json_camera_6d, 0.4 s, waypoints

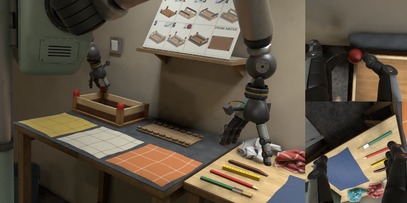R 260 131 881, -9 97 24, -47 -25 85, 126, tips 0 -75 145, 23 74 147, 0 74 147, -23 74 147. L -276 -75 1773, 14 77 63, 77 31 -55, 24, tips 0 20 144, 23 -83 144, 0 -22 146, -23 -79 145. Base. Camera 480, 9 -97 -24
{"right": {"position": [0.260, 0.131, 0.881], "rotation": [-0.877, 0.033, -0.479, -0.471, -0.252, 0.845], "gripper": 0.126, "thumb": [0.000, -0.075, 0.145], "index": [0.023, 0.074, 0.147], "middle": [0.000, 0.074, 0.147], "ring": [-0.023, 0.074, 0.147]}, "left": {"position": [-0.276, -0.075, 1.773], "rotation": [0.619, -0.564, 0.547, 0.772, 0.310, -0.555], "gripper": 0.024, "thumb": [0.000, 0.020, 0.144], "index": [0.023, -0.083, 0.144], "middle": [0.000, -0.022, 0.146], "ring": [-0.023, -0.079, 0.145]}, "base": [0.000, 0.000, 0.000]}

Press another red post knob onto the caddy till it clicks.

{"right": {"position": [0.260, 0.131, 0.882], "rotation": [-0.877, 0.033, -0.479, -0.471, -0.252, 0.845], "gripper": 0.126, "thumb": [0.000, -0.075, 0.145], "index": [0.023, 0.074, 0.147], "middle": [0.000, 0.074, 0.147], "ring": [-0.023, 0.074, 0.147]}, "left": {"position": [-0.277, -0.068, 1.774], "rotation": [0.621, -0.555, 0.554, 0.772, 0.309, -0.556], "gripper": 0.009, "thumb": [0.000, -0.010, 0.128], "index": [0.023, -0.088, 0.140], "middle": [0.000, 0.024, 0.118], "ring": [-0.023, -0.079, 0.145]}, "base": [0.000, 0.000, 0.000]}
